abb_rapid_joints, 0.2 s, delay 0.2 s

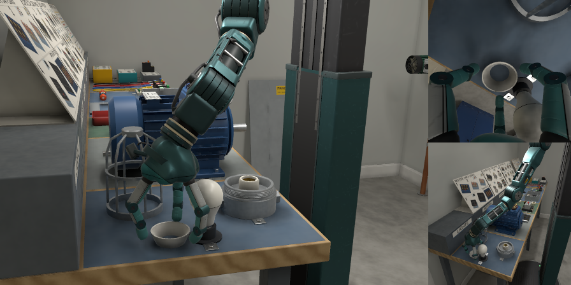R joints -48 29 39 -42 -47 -107, 432 315 30, 0 0 -100, -100 1 0, 84, tips 0 -50 152, 43 25 152, -44 25 152. Torso joints 842. Base. Camera 669 1008 387, -40 -88 -27, -91 41 2
MoveAbsJ [-48.4,28.7,38.6,-41.7,-46.9,-107.4], vmax, fine, tool0;
g_MoveTo 83.5;
Set_thumb [0.0,-50.1,152.4];
Set_index [43.2,24.9,152.5];
Set_middle [-43.5,25.1,152.3];
Set_torso [842.0];
Set_base [0.0,0.0,0.0];

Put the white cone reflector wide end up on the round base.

MoveAbsJ [-48.3,29.6,35.6,-43.3,-45.2,-105.1], vmax, fine, tool0;
g_MoveTo 83.9;
Set_thumb [0.0,-50.3,152.4];
Set_index [43.5,24.9,152.5];
Set_middle [-43.9,25.2,152.3];
Set_base [-0.1,0.0,0.0];
